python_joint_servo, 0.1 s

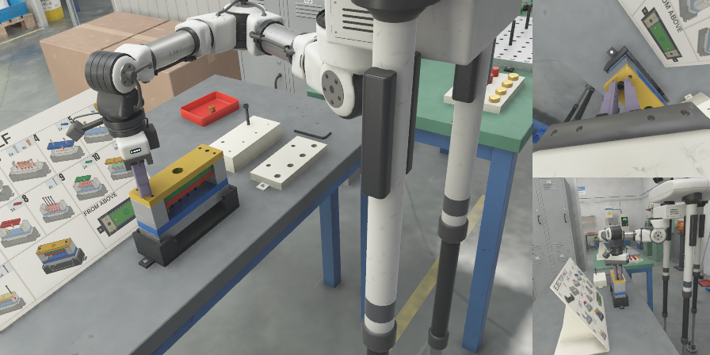R joints 25 90 -82 124 -85 96 -140, 555 239 160, 0 0 -100, 86 -50 0, 12. Torso joints 672. Base. Camera -157 702 698, 55 -62 -56, -79 -61 -10
arm.servo_j([0.433, 1.575, -1.429, 2.173, -1.488, 1.684, -2.442])
arm.gripper.move(0.012)
torso.move(0.672)
base.move(0.000, 0.000, 0.000)

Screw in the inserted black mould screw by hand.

arm.servo_j([0.436, 1.597, -1.441, 2.173, -1.477, 1.662, -1.955])
arm.gripper.move(0.000)
